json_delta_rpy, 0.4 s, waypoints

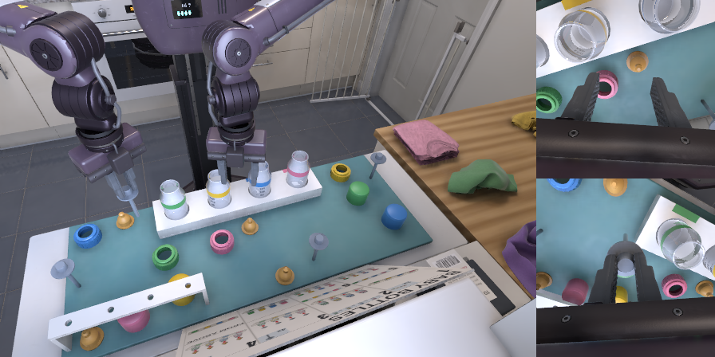R 421 -243 184, 0 0 -100, -50 87 0, 17. L 449 -19 162, 0 0 -100, 39 92 0, 53. Base. Camera 905 -138 670, -63 26 -73, 35 94 3

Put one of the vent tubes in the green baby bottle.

{"right": {"position": {"x": -17.2, "y": 62.2, "z": 60.1}, "rotation": {"roll": -0.1, "pitch": 0.1, "yaw": 0.0}, "grip": 0.00}, "left": {"position": {"x": 112.7, "y": 85.8, "z": -6.4}, "rotation": {"roll": 0.0, "pitch": -0.1, "yaw": 0.0}}}
